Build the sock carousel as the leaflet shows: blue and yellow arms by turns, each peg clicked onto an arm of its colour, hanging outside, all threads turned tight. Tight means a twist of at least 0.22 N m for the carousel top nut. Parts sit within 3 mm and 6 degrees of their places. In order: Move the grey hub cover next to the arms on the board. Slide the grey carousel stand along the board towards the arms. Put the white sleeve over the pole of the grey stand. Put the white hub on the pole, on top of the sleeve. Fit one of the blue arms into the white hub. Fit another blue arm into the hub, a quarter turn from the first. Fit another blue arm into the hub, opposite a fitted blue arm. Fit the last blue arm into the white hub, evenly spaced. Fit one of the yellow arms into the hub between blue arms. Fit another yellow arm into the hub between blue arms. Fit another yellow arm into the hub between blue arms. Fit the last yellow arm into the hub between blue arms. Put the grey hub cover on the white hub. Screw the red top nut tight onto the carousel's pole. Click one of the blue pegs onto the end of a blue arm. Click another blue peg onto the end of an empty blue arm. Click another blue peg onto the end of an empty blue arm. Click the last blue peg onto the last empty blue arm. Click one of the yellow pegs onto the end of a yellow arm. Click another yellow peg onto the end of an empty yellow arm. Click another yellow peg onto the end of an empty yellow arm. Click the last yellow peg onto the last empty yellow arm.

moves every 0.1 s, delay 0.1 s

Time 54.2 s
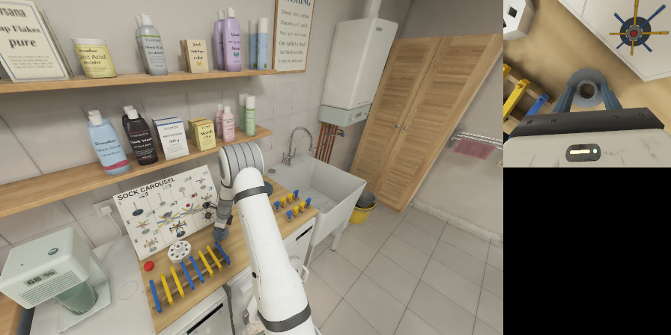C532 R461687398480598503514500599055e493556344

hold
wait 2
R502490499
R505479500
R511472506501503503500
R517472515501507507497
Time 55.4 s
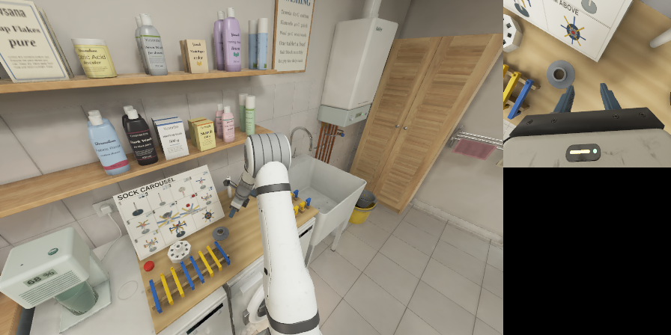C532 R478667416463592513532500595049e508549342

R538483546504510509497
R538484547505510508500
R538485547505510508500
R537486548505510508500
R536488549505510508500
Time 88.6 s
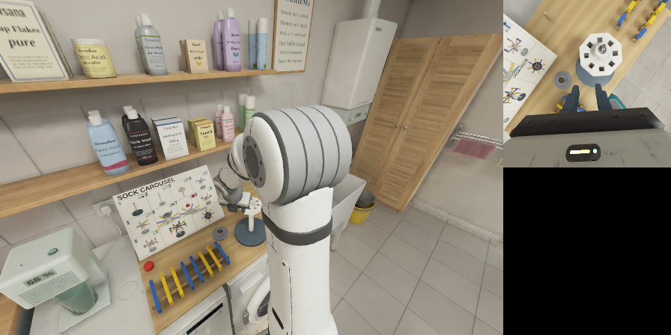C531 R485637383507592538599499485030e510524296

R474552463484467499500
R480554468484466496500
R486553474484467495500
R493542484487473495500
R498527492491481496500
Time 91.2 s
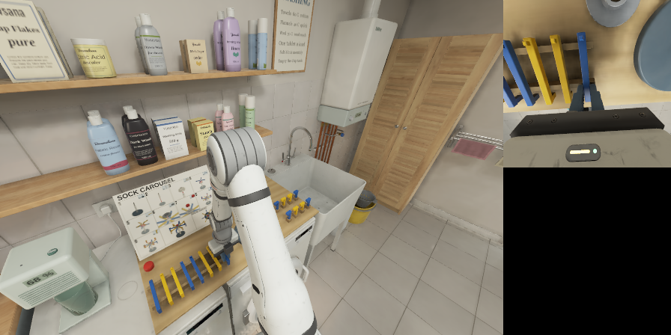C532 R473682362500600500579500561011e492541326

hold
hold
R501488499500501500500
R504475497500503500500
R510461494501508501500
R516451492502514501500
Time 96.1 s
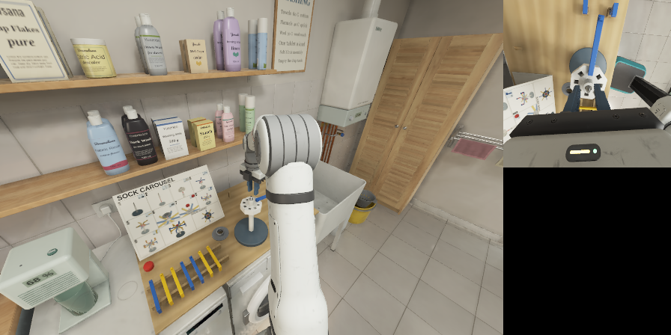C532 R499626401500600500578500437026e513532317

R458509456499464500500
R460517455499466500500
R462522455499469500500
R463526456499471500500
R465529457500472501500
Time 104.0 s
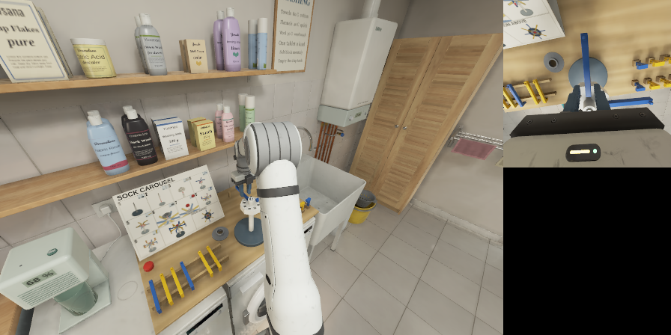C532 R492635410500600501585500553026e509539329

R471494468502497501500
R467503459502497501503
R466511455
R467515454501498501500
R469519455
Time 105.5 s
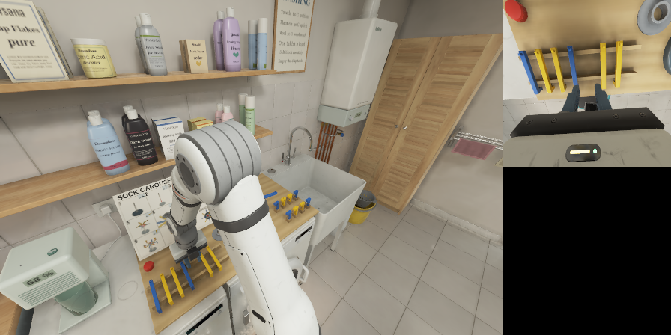C532 R446666344499600502580500561029e488532305

R490518486498500499500
R495509494
R499503498
hold
hold
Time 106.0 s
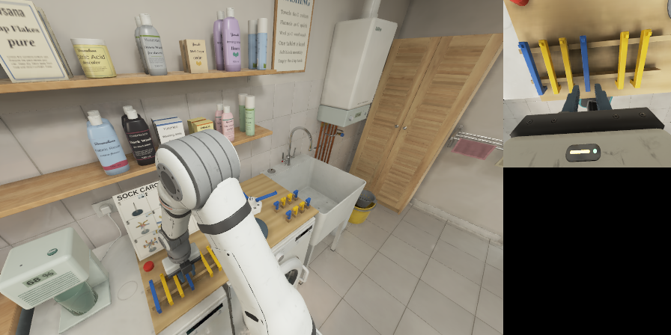C532 R442672338500600500579500561029e480536306

R500510500
R501520500
R501523500
R500520500
R500512499
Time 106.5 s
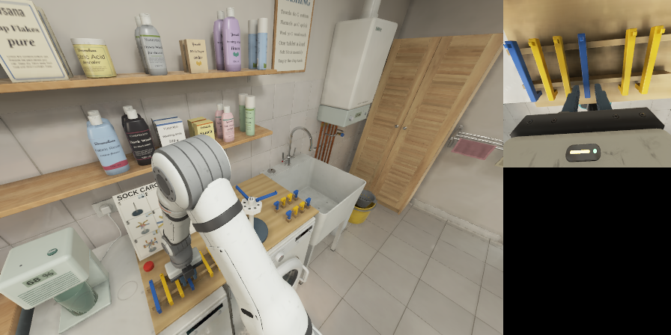C532 R442680338500600500579500561029e476539310

hold
hold
R501499500500500500471
hold
hold
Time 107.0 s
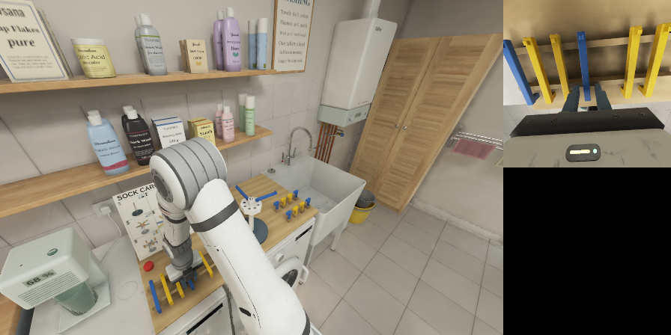C532 R442682338500600500579500561028e474541312

R500500500
hold
hold
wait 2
R501489502500499500500
R502476505500497500500
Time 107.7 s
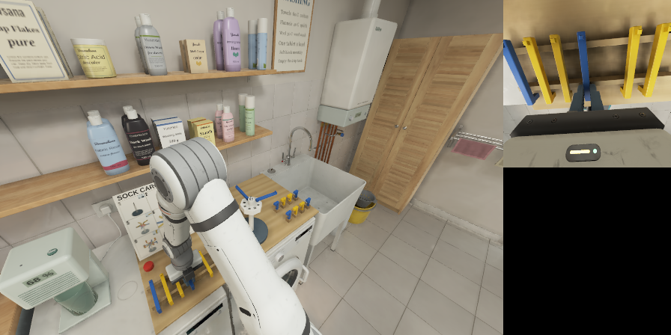C532 R442682338500600500579500561011e474541312

R508462513500490500500
R515454523500483500500
R521451531500478500500
R526453535501475499500
R529457538501473499500
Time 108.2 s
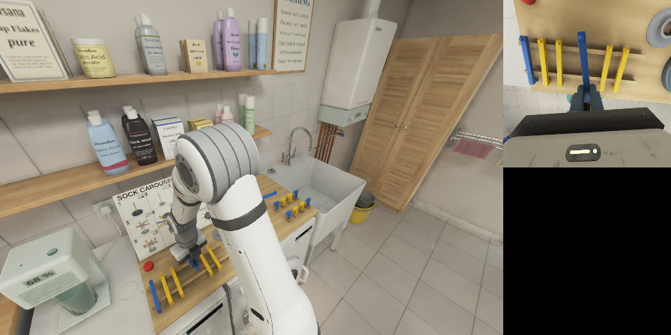C532 R448662347499600500563501578011e489532306

R531461540500471499500
R534464542500470500500
R536468543501469500500
R537471543501468499500
R538475544500467498500
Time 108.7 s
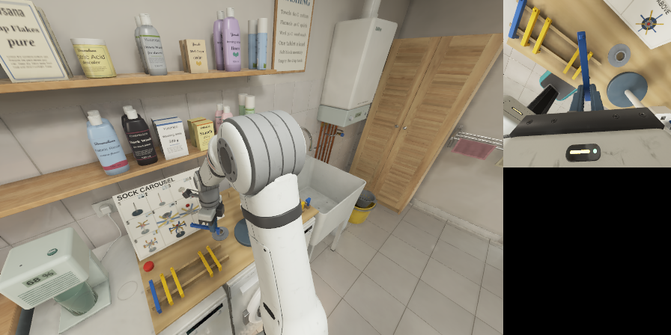C532 R466641369498600500513500599011e503528304

R540480545500466499500
R539486543501468499500
R533493534501474499500
R523500524501481499500
R512506513501489499500
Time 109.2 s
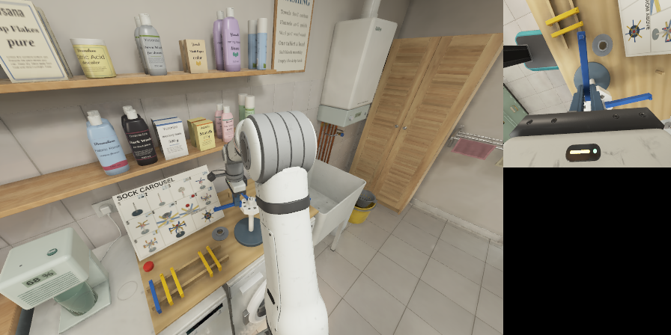C532 R485631391500600499457500590011e509530313

R504508504
R500505500500500500500
hold
hold
R501506500
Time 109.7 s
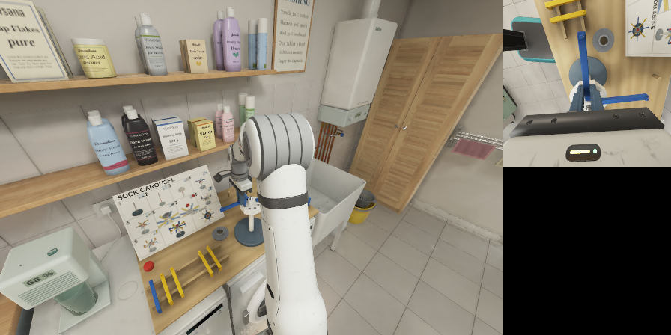C532 R489634394500600500448500586011e509531316

R501512500499500501500
R501515500
R500515500
R500510499
hold
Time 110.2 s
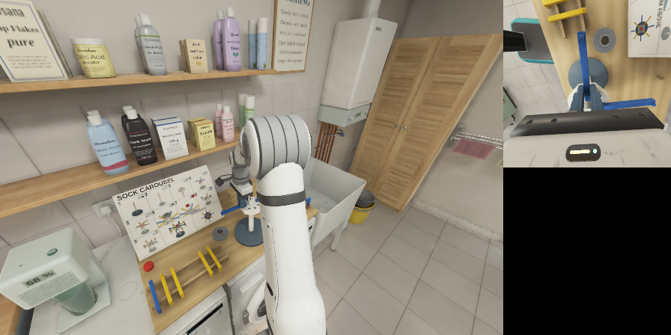C532 R489639394499600499448501586011e509533318

R500500500
hold
hold
hold
R500500500500500500515
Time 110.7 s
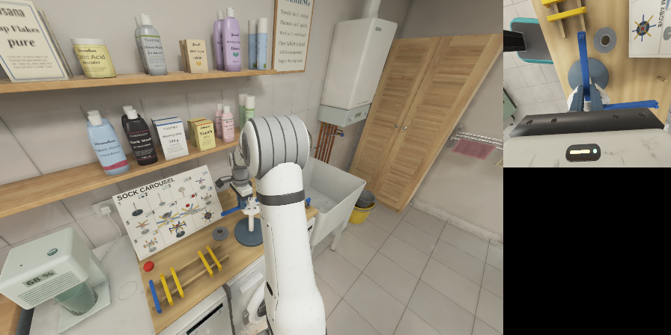C532 R489640394500600499448501586011e509533319

hold
hold
hold
hold
hold
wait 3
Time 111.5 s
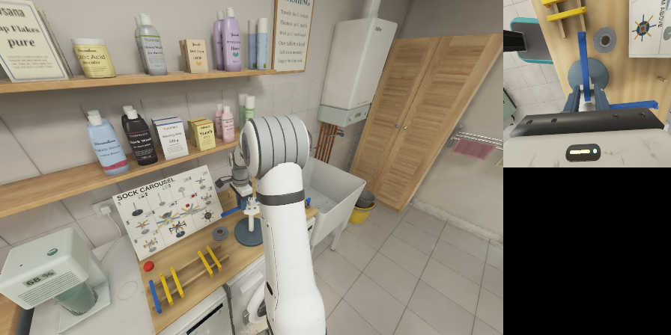C532 R489640394499600499448500586026e509533319

R500500500
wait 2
R500490500
R499481498500502500500
R491478488500509501500
R481480477499517502500
R471487466499525502500
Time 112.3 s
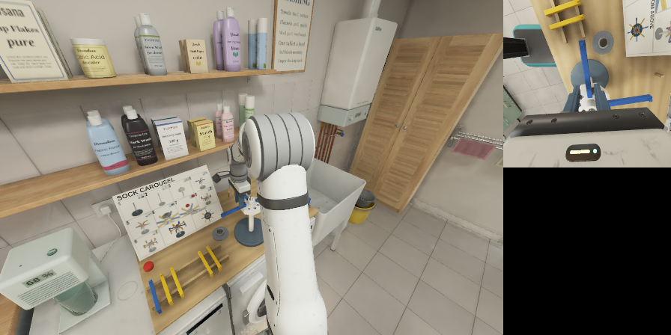C532 R486633391498600499457500590026e509531315

R464495459499530502503
R461503456500531502500
R461509457500530502500
R462513458500528501500
R462516459499527501500
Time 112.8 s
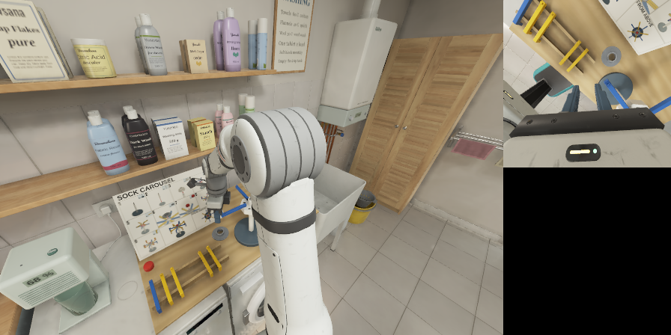C532 R467633369495600501510500600029e507526301

R462520459499526501500
R463523460500525501500
R463525461500523500500
R463526461499521500500
R464528462499519500500
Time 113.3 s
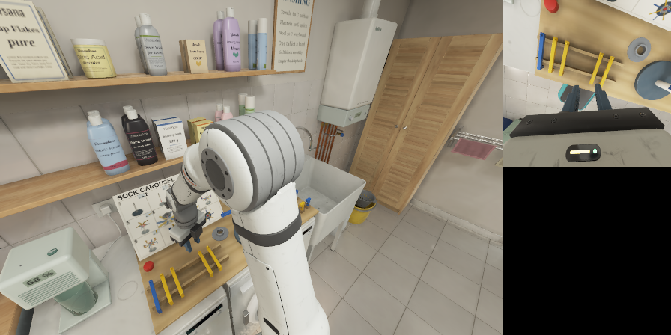C532 R446645347497600503554499584029e499526296

R464530464499518500500
R464532465498516500500
R465534466498513500500
R467535469498510499500
R471533473498507499500
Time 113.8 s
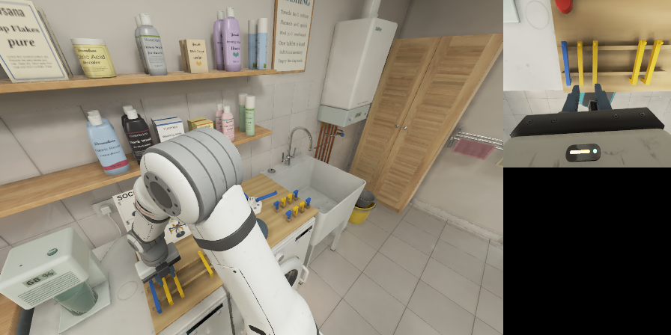C532 R428662328499600502576500565029e482532297

R478526481
R485518488499501500500
R492509494
R497503498
hold
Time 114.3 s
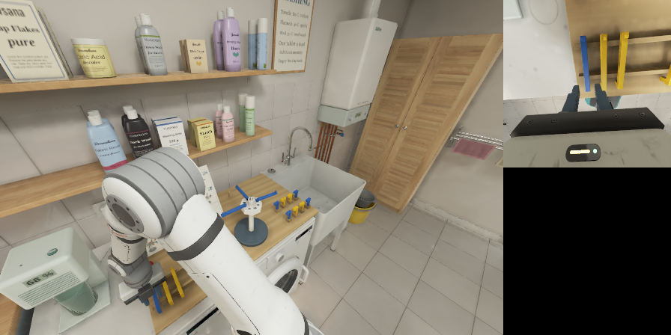C532 R419672320500600500579500561029e469539297

hold
R500500500
R500501500
R501506500
R501512500
R501516500
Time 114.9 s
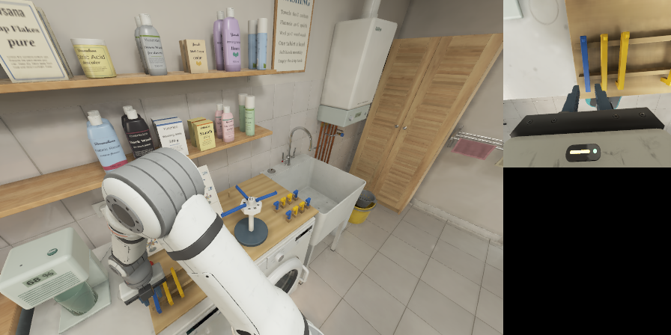C532 R419673320500600500579500561029e468540298

R500517500
R501516500
R500513500
R500507500
R500502500
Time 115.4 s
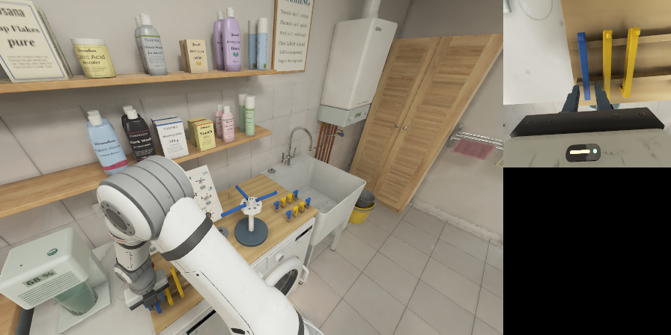C532 R419682320500600500579500561029e463544300

hold
R500500499500500500471
hold
R500499500
hold
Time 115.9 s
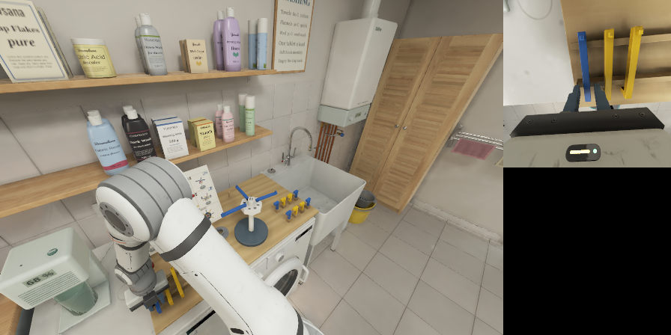C532 R419682320500600500579500561022e462544300

hold
hold
hold
hold
R500489501500502500500
R501477502500507500500
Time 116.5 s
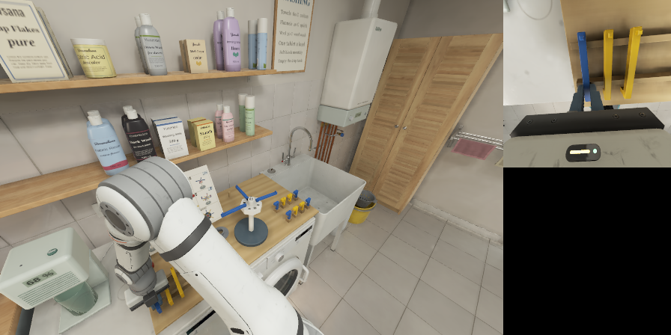C532 R419682320500600500579500561011e462544300

R507465509499519500500
R514458516499531500500
R521457523499538500500
R529460527499540499500
R535465530499541499500
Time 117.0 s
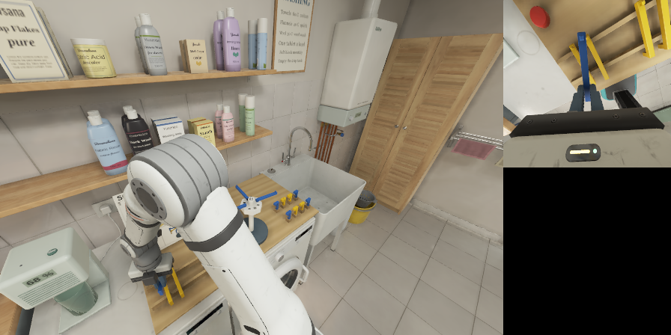C532 R426662328499600499599501515011e477535298

R538469532500542500500
R540472534500542500500
R542474534500541499500
R544477535500541499500
R545479536500541499500
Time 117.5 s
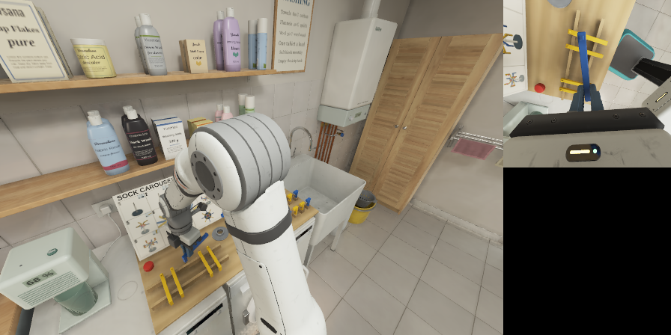C532 R448646346498600498581500441011e496527297

R546480536500541499500
R547482536501541499500
R547484536501541499500
R547485536500541499500
R547487536500541499500
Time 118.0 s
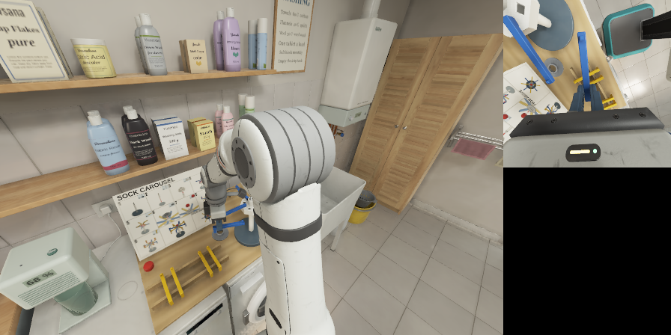C532 R473635365498600499515500401011e508525297

R547490536500541499500
R546492535501542499500
R544494533501541499500
R539497530500540499500
R533500525499537498500
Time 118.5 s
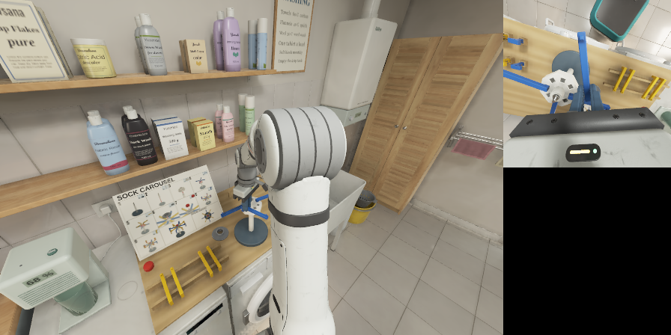C532 R497630383498600501441499419011e514526303

R523503518499529498500
R513506510500520499500
R505507504501511500500
R501508501
hold
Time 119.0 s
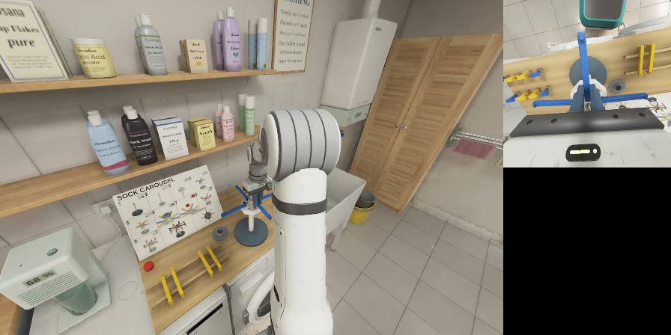C532 R506633390500600500414500449011e516528310

hold
hold
R500506500
R500512500
R500516500500500499500
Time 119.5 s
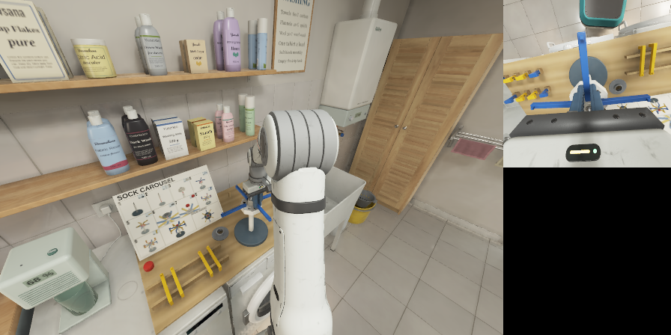C532 R506635390500600500414500449011e516529311

R500515500
R500509500
hold
hold
hold
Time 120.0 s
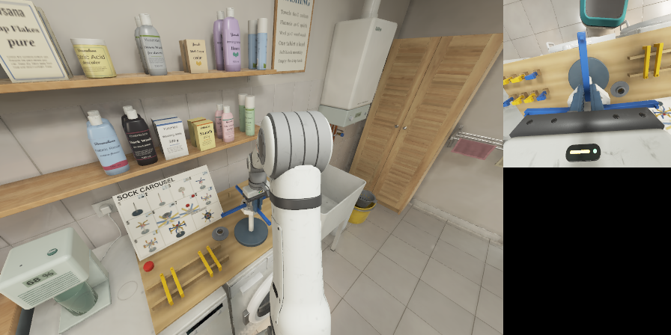C532 R506640390501600501414501449011e515530314

R500500500499500500515
hold
hold
hold
hold
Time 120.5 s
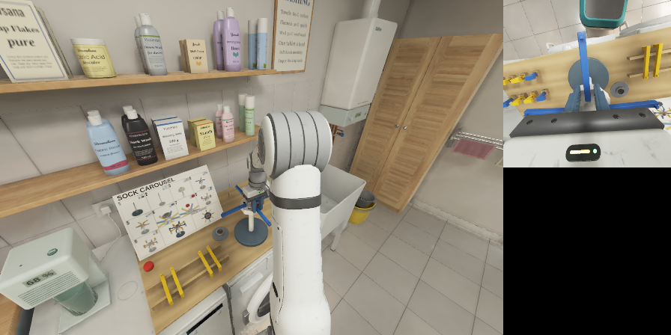C532 R506640390501600500414500449026e515530314

R500500500
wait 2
R500490500
R500482500500498500500
R498483498501489500500
R494489495500479500500
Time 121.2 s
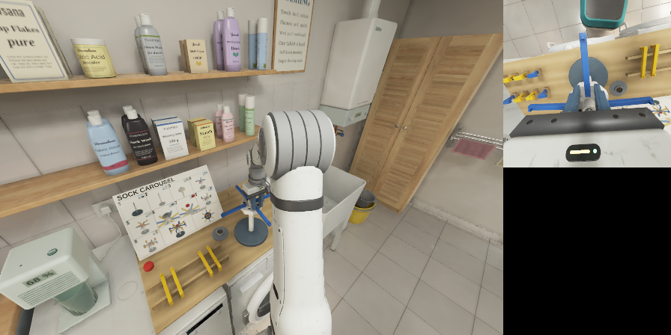C532 R506636390501600500416500446026e515529313

R486494489500468500500
R478496482500461500500
R471498475500457500500
R466501471500456500503
R461504468500457500500
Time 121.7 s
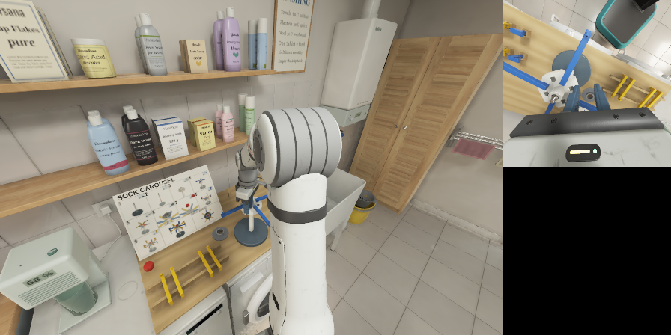C532 R495633381500600501468501405026e513527305

R458506466499457501500
R456509464499457501500
R455511463499457500500
R454514462500457500500
R453516461499457501500
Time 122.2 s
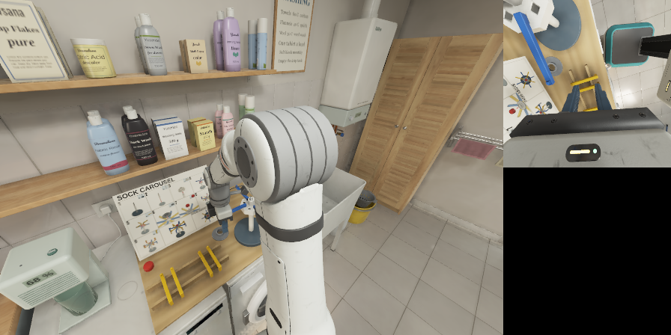C532 R472638362501600500548500412029e508525297

R453518461499457501500
R453521462499457500500
R454524463500457500500
R455526464500457501500
R458529467499457501500
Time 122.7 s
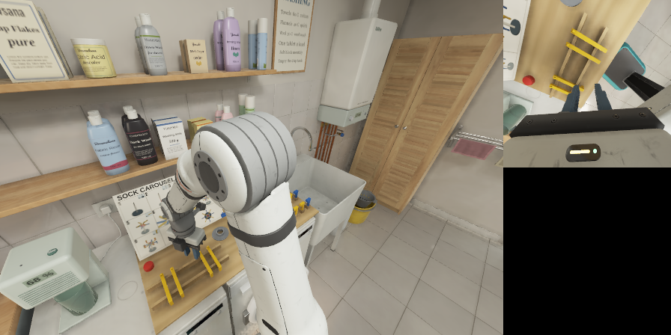C532 R447649341501600501597500475029e497526296

R461532470499457500500
R465536474499458500500
R472538479500461501500
R482533487500469501500
R490524494500479501500
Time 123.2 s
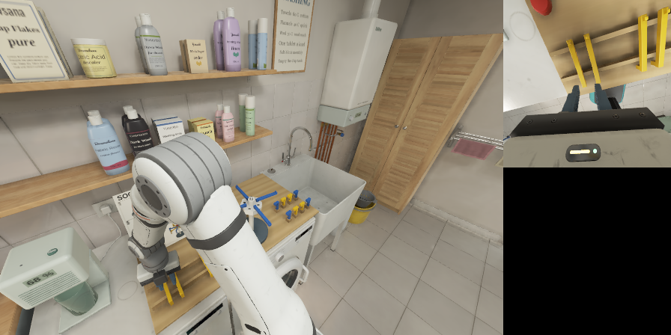C532 R429668327501600500587499549029e478534299

R496513498500490501500
hold
hold
R500500500499500500500
hold
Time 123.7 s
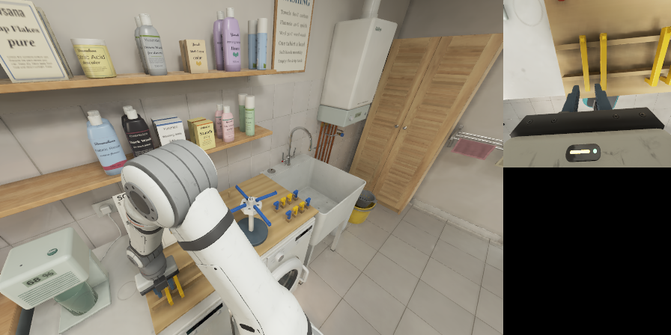C532 R427672326500600500579500561029e473537300

R500500500500500500500
hold
hold
R500510500
R500520500
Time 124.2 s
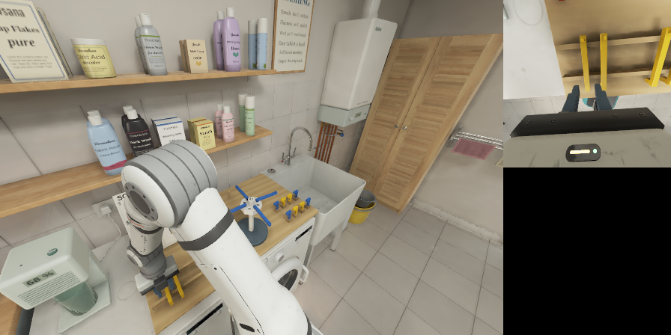C532 R427673326500600500579500561029e473538300

R500523500
R501520500
R501511500
R500503500
hold
